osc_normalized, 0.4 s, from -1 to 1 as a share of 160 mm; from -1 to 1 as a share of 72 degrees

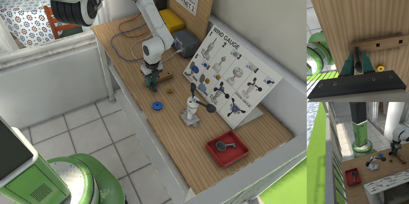R 588 -77 44, 2 6 -100, 95 -32 0, 26. Base. Camera 8 -614 842, 47 42 -77, 67 -74 0

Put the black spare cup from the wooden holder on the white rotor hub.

[0.001, -0.001, -0.012, 0.000, 0.000, 0.000, 1.00, 0.000, 0.000, 0.000]
